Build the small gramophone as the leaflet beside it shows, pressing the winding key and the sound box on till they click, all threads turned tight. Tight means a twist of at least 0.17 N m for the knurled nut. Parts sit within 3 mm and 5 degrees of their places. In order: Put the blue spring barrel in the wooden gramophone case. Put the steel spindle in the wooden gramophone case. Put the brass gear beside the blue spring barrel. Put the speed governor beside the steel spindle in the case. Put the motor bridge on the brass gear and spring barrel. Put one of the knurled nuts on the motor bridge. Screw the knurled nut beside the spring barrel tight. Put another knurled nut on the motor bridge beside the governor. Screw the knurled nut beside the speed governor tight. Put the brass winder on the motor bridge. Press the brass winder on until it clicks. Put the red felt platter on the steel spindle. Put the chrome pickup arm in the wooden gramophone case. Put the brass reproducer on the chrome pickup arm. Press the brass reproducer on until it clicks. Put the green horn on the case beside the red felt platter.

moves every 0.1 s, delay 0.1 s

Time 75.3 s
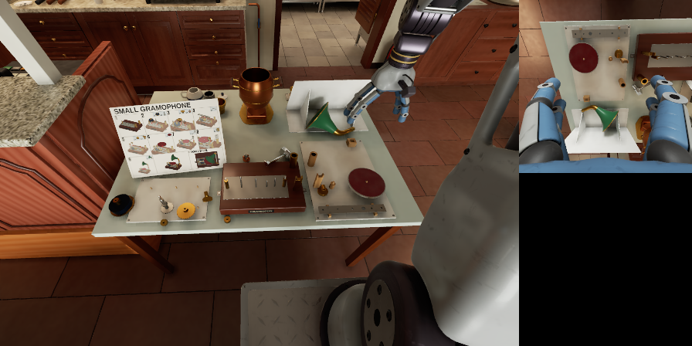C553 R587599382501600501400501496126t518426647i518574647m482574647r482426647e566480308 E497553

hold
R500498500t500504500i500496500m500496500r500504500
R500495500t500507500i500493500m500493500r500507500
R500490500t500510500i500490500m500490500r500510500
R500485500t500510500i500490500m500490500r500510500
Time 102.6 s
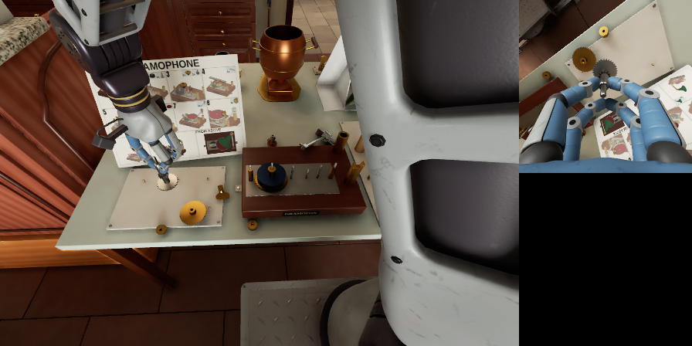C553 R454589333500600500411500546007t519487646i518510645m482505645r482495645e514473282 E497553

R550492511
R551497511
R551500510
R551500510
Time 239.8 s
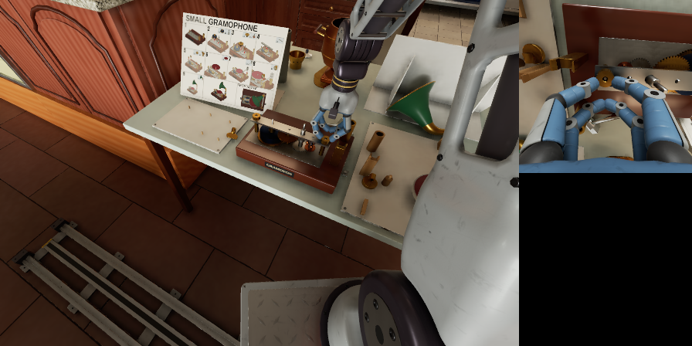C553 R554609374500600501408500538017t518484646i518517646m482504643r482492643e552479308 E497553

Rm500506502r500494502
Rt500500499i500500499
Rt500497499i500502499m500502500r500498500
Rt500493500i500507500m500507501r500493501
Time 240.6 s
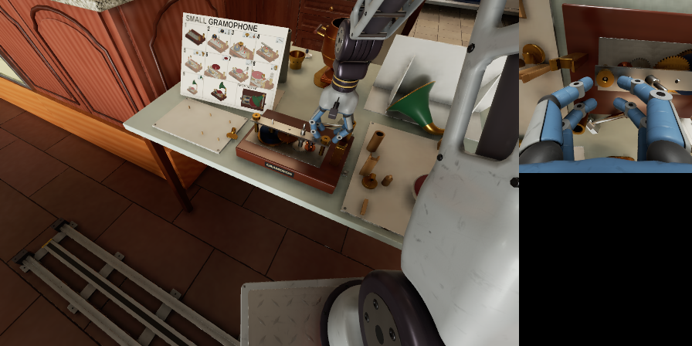C553 R554609374500600501407500538034t519475646i518525647m482522646r482477646e552479308 E497553

R496498496499485500500t500503500i500498500m500501500
R496498497500482500500i500498500
R497499500500482500500t500501500
R497500501500482500500r500501500
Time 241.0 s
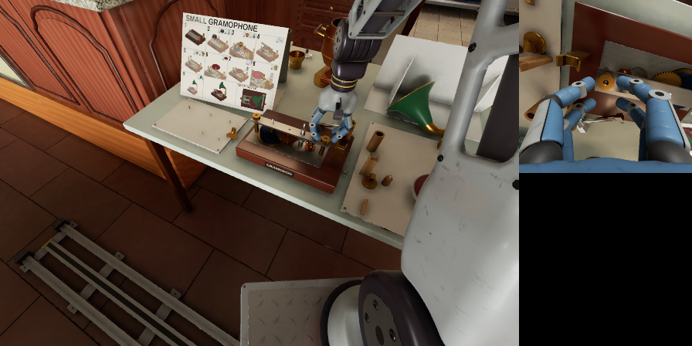C553 R553608373500600500401500514030t518478647i518523647m482524646r482476646e551478307 E497553

R497500500500481500500m500499500
R497500500500481500500
R497500500500482500500
R497501499500482501500
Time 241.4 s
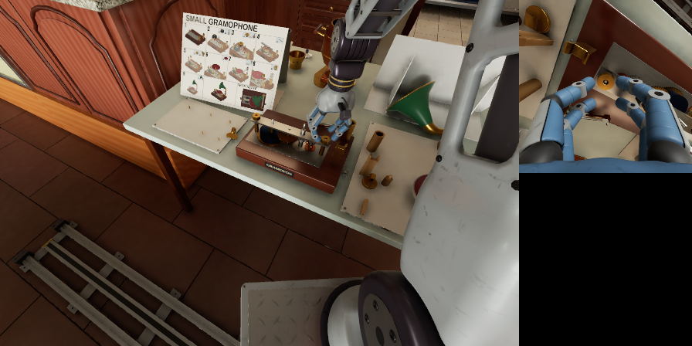C553 R551608373500600500401500486029t518478647i518523647m482523646r482477646e550478307 E497553

R497502499500483501500
R499502500500490500500
hold
R500500500
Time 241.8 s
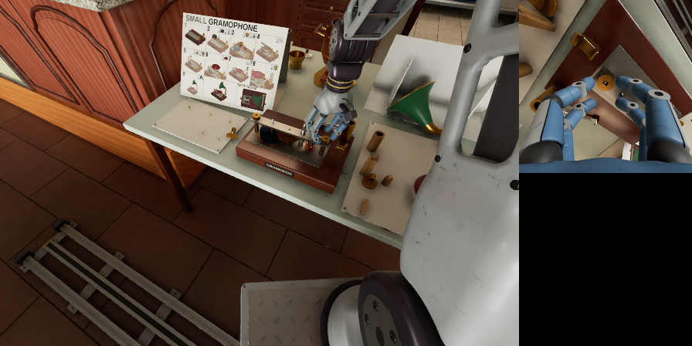C553 R551609373500600500404500470029t518478647i518523647m482523646r482477646e550478307 E497553

R500500500500500500500t500502500i500498500m500499500r500501500
Rt500505500i500495500m500496500r500504500
R500500500t500505500
Rt500505500i500495500m500496500r500504500
Rt500501500i500499500m500496500r500504500
Rm500496500r500504500
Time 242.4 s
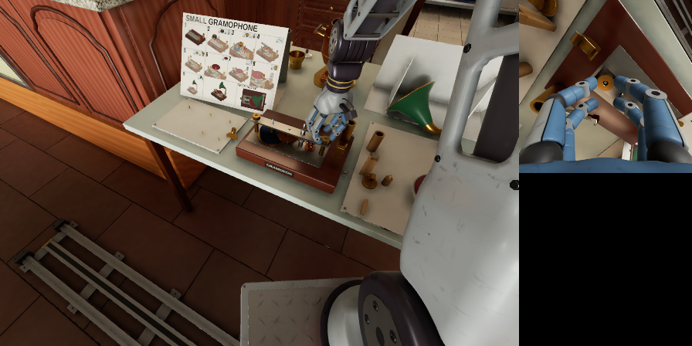C553 R551609373500600500405500470022t518482647i518520647m482517646r482483646e550478307 E497553

Rm500496500r500504500
Rm500496500r500504500
Rm500496500r500504500
Rm500496500r500504500
Rm500496500r500504500
Rm500496500r500504500
Rm500496500r500504500
Rm500496500r500505500
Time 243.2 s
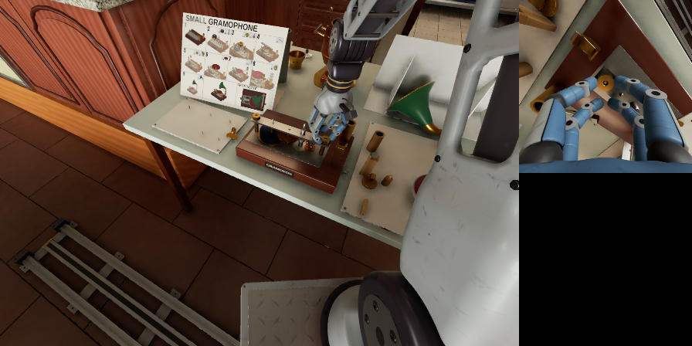C553 R551609373500600500404500470022t518482647i518520647m482509646r482491646e550478307 E497553

Rm500496500r500505500
Rt500502499i500497499m500499499r500501499
Rt500511496i500485495m500488494r500511494
Rt500519492i500474489m500477487r500522487
R500500500500501500500t500524489i500467483m500471482r500529482
R501500500500507500500
